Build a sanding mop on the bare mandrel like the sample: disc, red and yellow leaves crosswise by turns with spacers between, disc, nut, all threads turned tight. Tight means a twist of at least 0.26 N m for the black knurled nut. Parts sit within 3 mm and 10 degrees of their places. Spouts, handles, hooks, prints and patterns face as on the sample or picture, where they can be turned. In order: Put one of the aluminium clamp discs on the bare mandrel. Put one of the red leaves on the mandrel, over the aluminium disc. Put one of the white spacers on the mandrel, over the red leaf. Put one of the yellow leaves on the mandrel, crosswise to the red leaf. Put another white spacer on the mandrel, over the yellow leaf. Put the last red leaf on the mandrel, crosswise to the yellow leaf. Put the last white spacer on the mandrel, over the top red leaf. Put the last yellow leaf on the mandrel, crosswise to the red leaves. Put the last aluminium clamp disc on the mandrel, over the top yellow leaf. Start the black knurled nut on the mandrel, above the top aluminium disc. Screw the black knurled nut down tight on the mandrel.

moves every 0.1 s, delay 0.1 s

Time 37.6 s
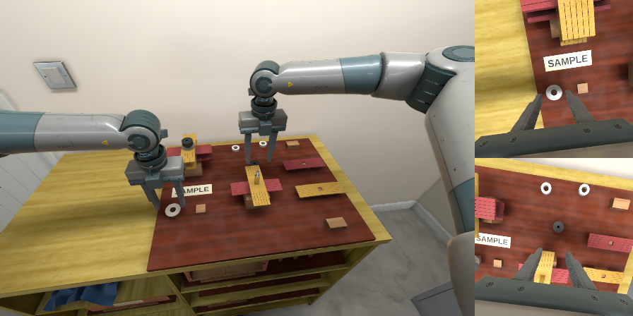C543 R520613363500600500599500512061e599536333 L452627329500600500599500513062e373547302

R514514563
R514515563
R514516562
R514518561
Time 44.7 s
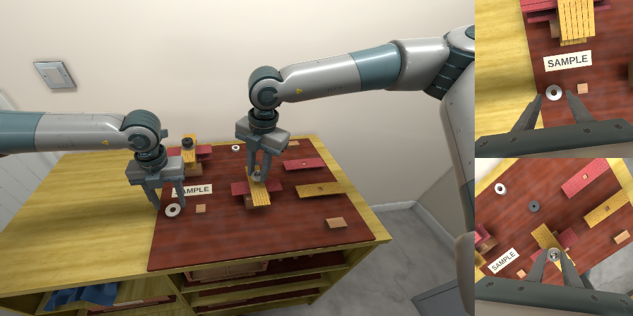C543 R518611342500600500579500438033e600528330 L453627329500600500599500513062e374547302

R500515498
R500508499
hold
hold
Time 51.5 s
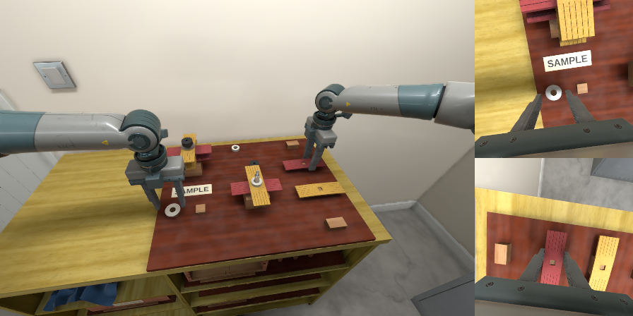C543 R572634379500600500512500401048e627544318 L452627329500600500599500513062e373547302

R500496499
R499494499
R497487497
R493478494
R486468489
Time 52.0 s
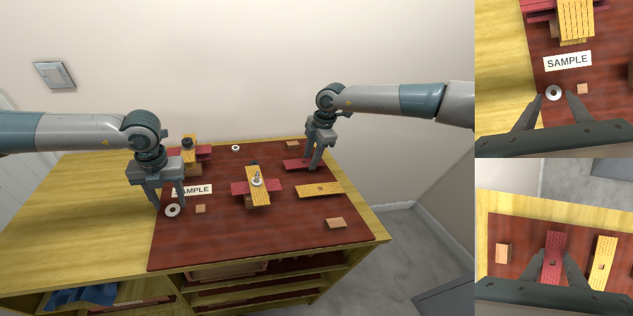C543 R572632379500600500512500401048e627544317 L452627329500600500599500513062e373547302

R477461482
R468457475
R461457470
R457458467e485474505
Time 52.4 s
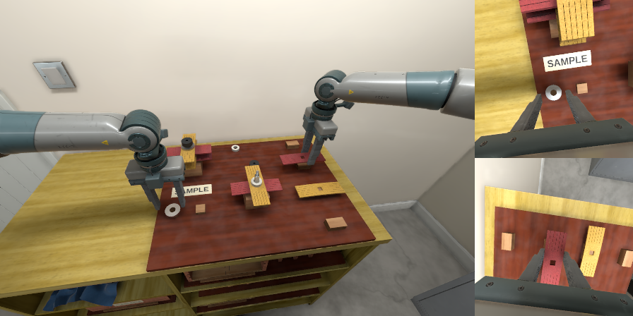C543 R566621375500600500512500401048e627538317 L452627329500600500599500513062e373547302

R454460465
R453462464
R452465463
R450468462
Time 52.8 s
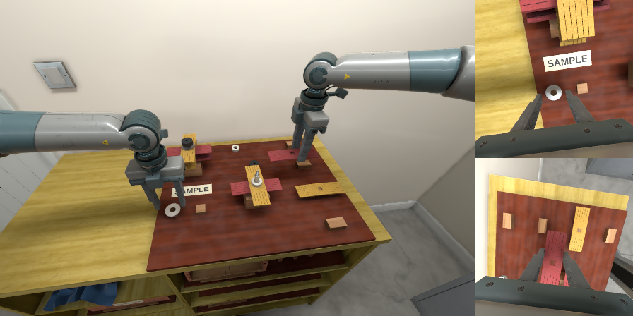C543 R551608364500600500512500401048e623530318 L452627329500600500599500513062e373547302

R449471461e470476511
R450478461e468479512
R452489463e467483513
R459501467e470492513
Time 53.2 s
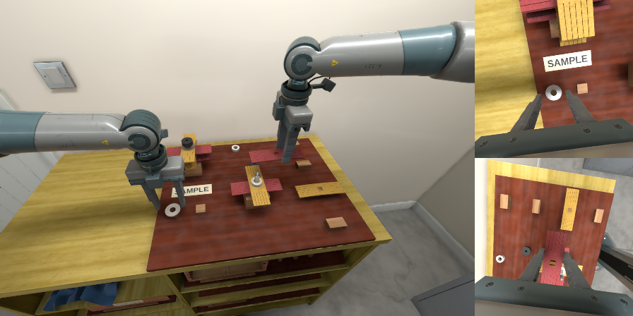C543 R535599352500600500512500401048e614522321 L452627329500600500599500513062e373548302

R468513475e475500513
R479517483
R489517490
R496511496
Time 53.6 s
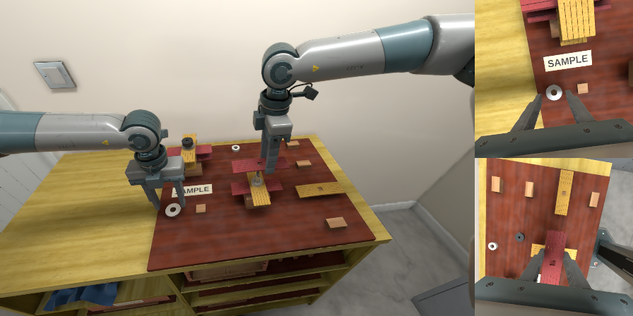C543 R523601343501600500512500401048e605520326 L453627329500600500599500513062e374548302

R499506498
hold
hold
hold
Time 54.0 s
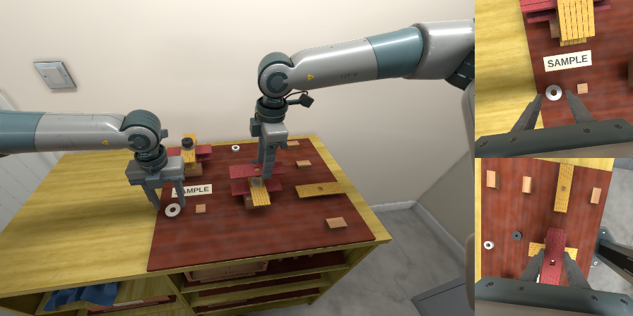C543 R522604342500600500512500401048e604521326 L453627329500600500599500513062e373548302

hold
hold
R501499499
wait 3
R502503499
R503507499
R503511499
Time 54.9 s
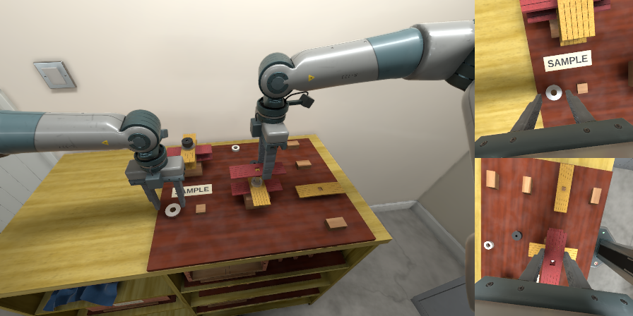C543 R522605343500600500512500401048e604522326 L453627329500600500599500513062e374548302

R501513500
R500511499
R500508499
R500505499
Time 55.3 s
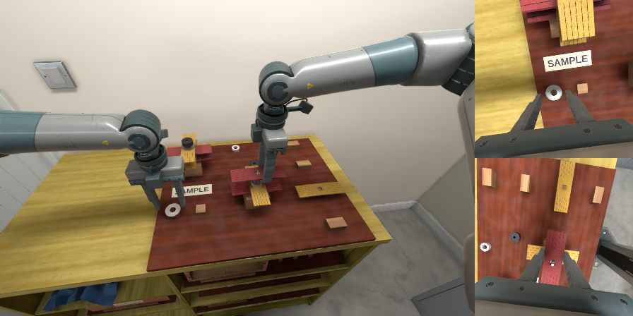C543 R523609343500600500512500401048e605524327 L453627329500600500599500513062e373548302

hold
hold
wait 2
R500502499
R500505498
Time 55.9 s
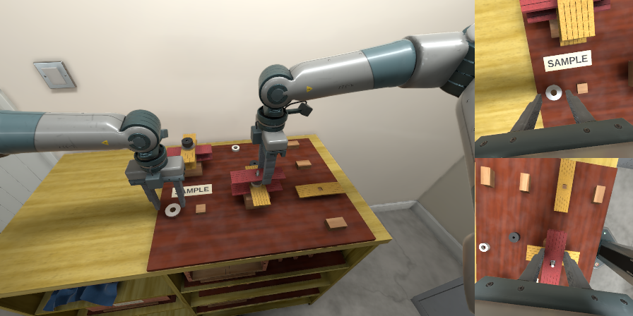C543 R523610343500600500512500401048e605525327 L453627329500600500599500513062e373548302

R500508498
R500510499
R500511499
R500511499
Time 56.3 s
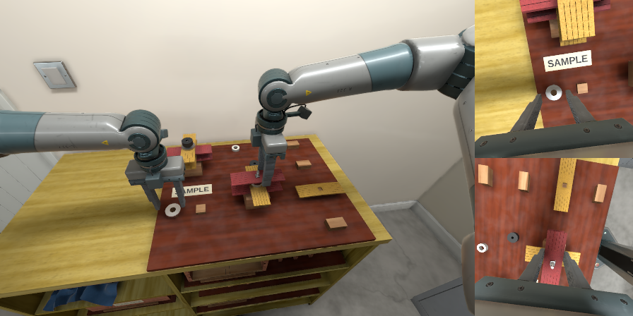C543 R523612343500600500512500401048e604526328 L453627329500600500599500513062e373548302

R500509499
R500507499
hold
hold
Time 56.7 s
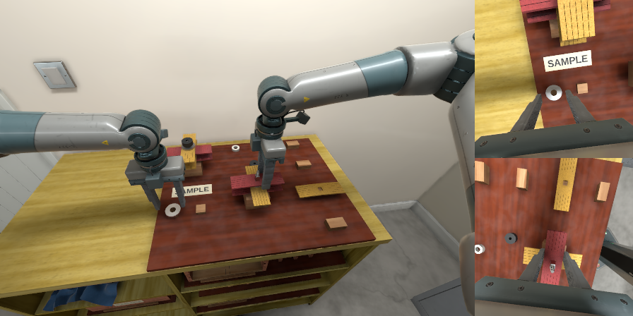C543 R523616343500600500512500401048e604528329 L453627329500600500599500513062e373548302

hold
hold
R500500499501500500513
hold
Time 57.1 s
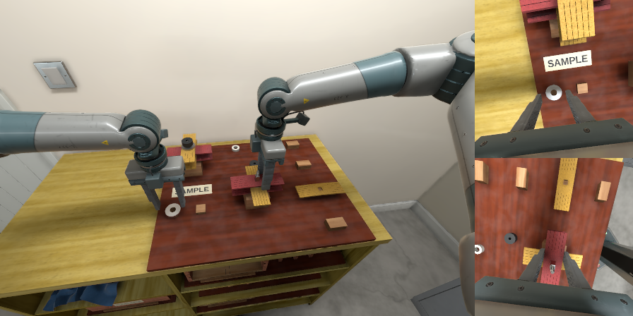C543 R523616343500600500512500401048e604529329 L453627329500600500599500513062e373548302

hold
hold
R501497499
R501494499e499495499
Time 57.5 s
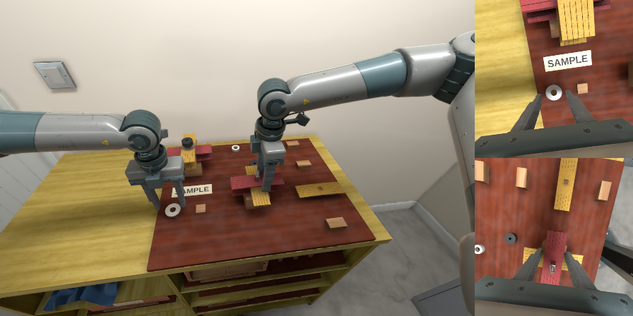C543 R523616343500600500512500401061e604529329 L453627329500600500599500513062e373548302

R500486500
R500475500
R498465505
R495457513
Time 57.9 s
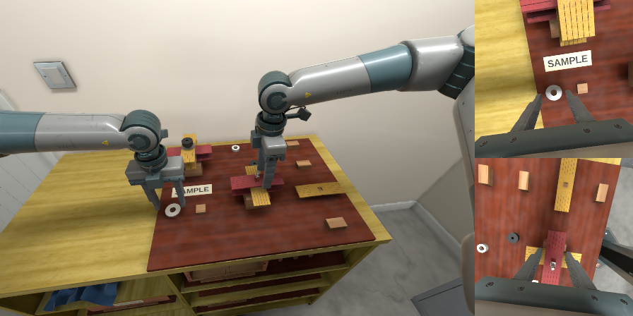C543 R523611343500600500512500401061e604526328 L453627329500600500599500513062e373548302

R491459526
R486467539e479489505
R483482550e471498511
R481497556e466507515
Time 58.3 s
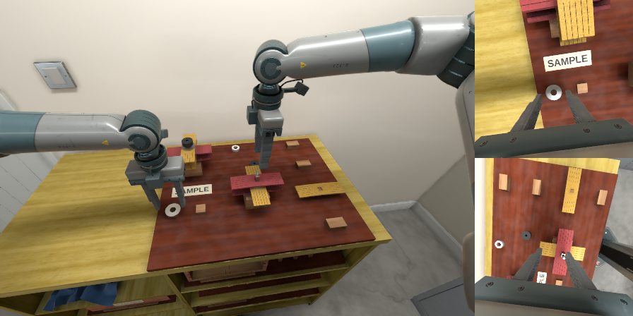C543 R520600350500600500512500401061e601521328 L452627329500600500599500513062e373548302

R480510559500500500500e463516518
R480519559e460521519
R480526558e458526519
R481531557e457529518
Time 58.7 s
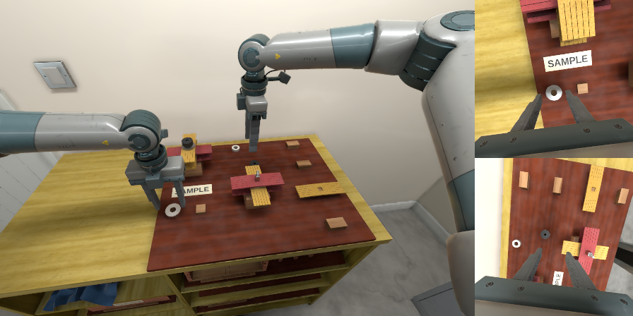C543 R513602372500600499512499401061e590524332 L453627329500600500599500513062e374547302

R482534556
R482537555
R483539552
R483541549
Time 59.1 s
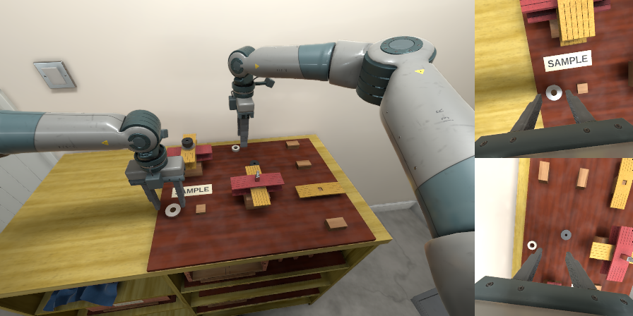C543 R507613390500600499512499401061e576533338 L453627329500600500599500513062e374547302

R486539543
R488536535
R492529525
R496521516
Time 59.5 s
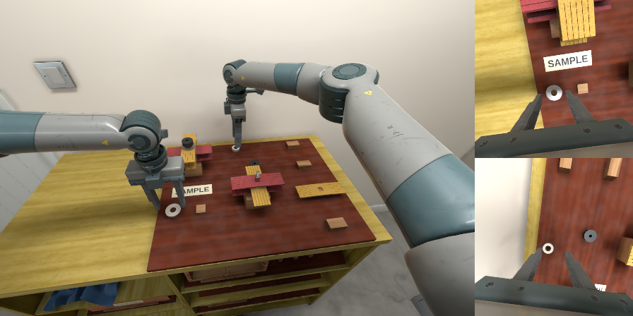C543 R503624403500600499512499401061e560545341 L453627329500600500599500513062e374547302

R499513508
R500506503
hold
hold
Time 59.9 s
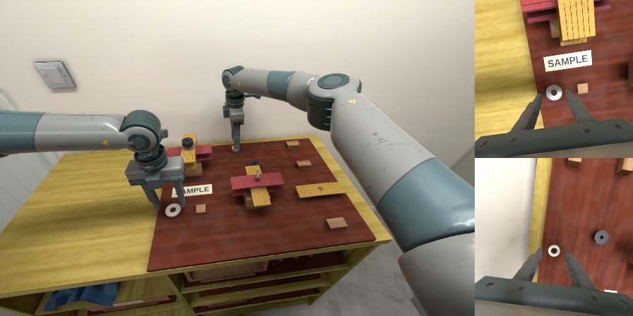C543 R501630408500600500512500401061e555550341 L453627329500600500599500513062e374547302

hold
R501505498500500500488
R501510498
R501516498
R501518498
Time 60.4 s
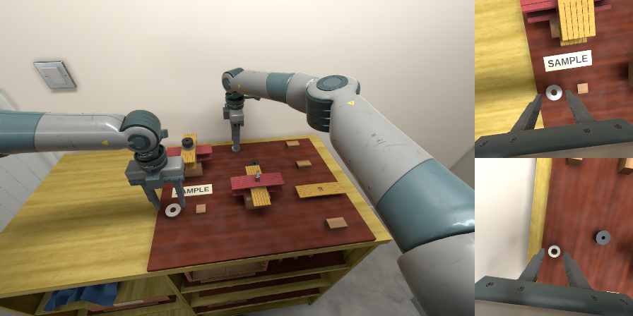C543 R501631408500600500512500401049e554551341 L453627329500600500599500513062e374547302

R501516498
R501511499
R501506499
hold
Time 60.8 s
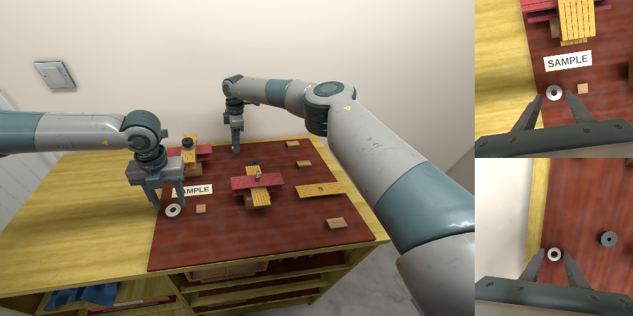C543 R501637407500600500512500401049e554554341 L453627329500600500599500513062e374547302

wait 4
R501499498
R502499498
hold
hold
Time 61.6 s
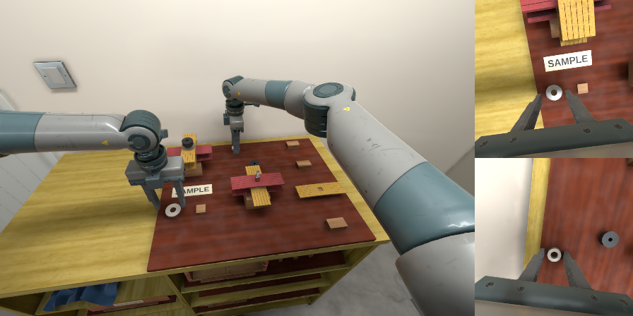C543 R501638407500600500512500401049e554555341 L453627329500600500599500513062e374547302

hold
hold
R501499498500500500481
hold
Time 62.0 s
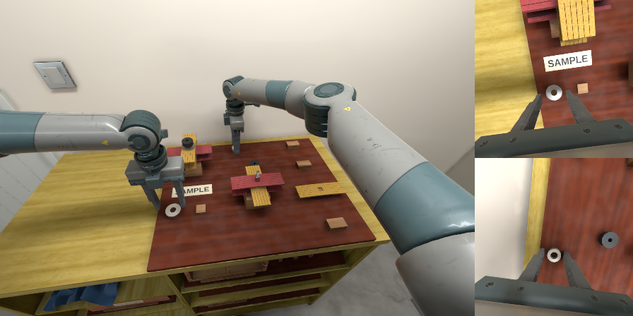C543 R502638407500600500512500401048e554555341 L453627329500600500599500513062e374547302

hold
hold
R501497498
R501494497
R502486494
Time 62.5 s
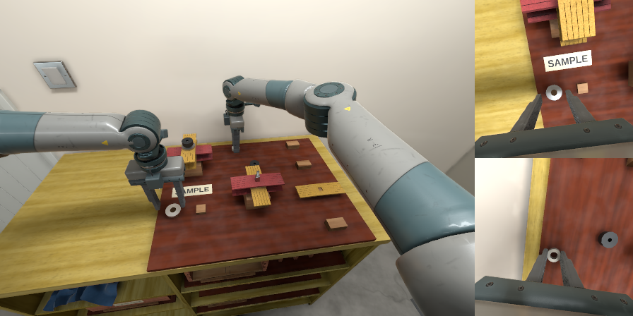C543 R502638407500600500512500401031e554555341 L453627329500600500599500513062e374547302

R503477488
R506467479
R508459469
R511456458e539463496
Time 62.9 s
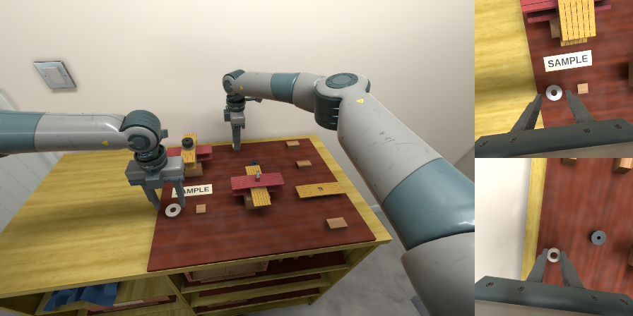C543 R502632404500600500512500401031e559550341 L453627329500600500599500513062e374547302

R513456450e542461493
R514459445
R515462441
R515465439
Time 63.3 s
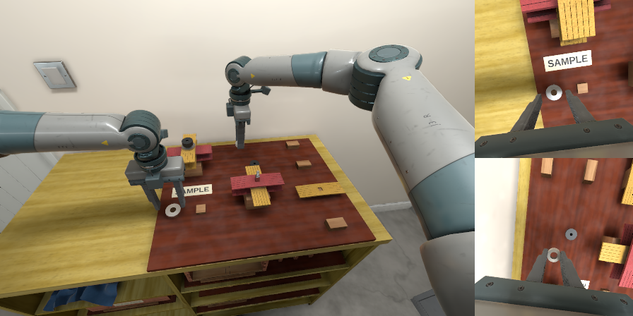C543 R506616388500600501512501401031e574537339 L453627329500600500599500513062e374548302

R515467438
R515469436
R516471435e532475484
R516475435
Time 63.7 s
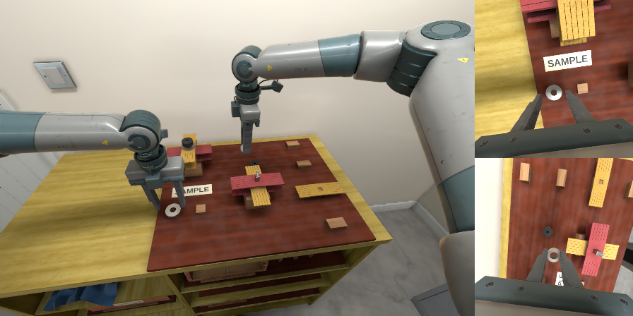C543 R511606368500600501512501401031e587527334 L453627329500600500599500513062e374548302

R516480436
R514488441
R512497451
R509504465
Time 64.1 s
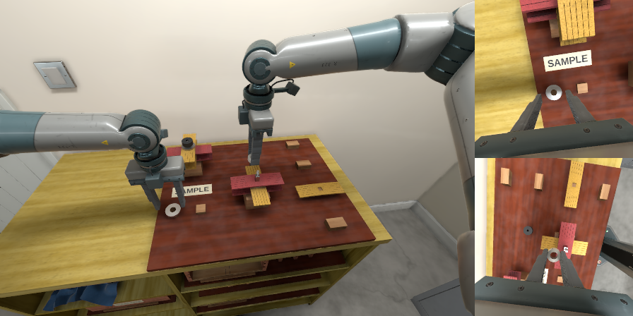C543 R515600348500600501512501401031e597520329 L453627329500600500599500513062e373548302

R505508480
R502508490
hold
hold
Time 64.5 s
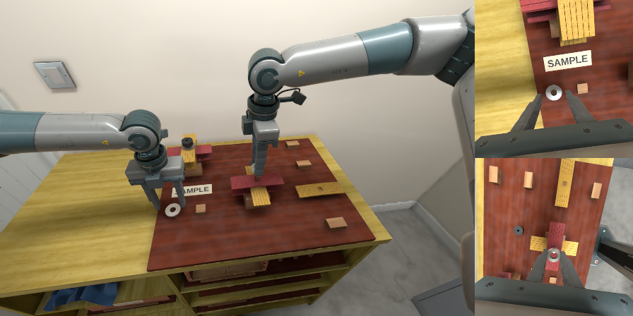C543 R517602342500600500512500401031e600520328 L453627329500600500599500513062e373548302

hold
hold
R502502499e500500500
R503506500
R504510500
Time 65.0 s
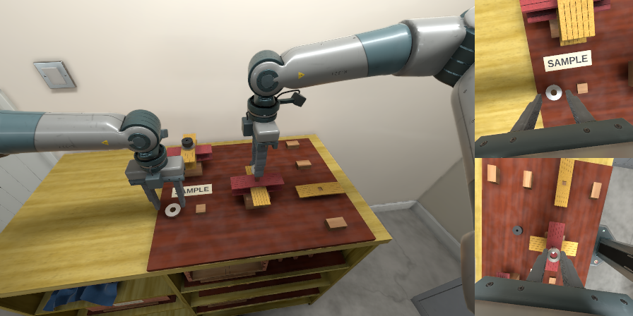C543 R517603342500600500512500401031e600520328 L453627329500600500599500513062e374547302

R503512499
R501513499
R500514499
R500515499
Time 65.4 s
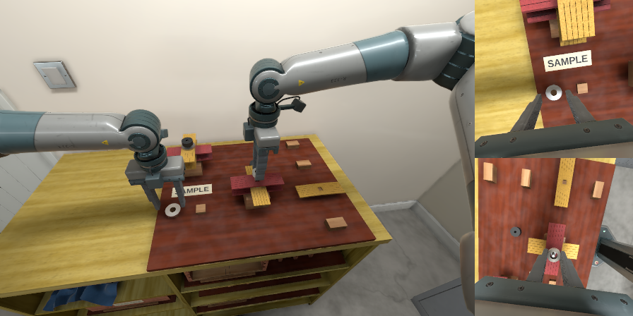C543 R518607342500600500512500401031e600522328 L453627329500600500599500513062e373547302

R500516499
R500514499
R500510499
R500506499
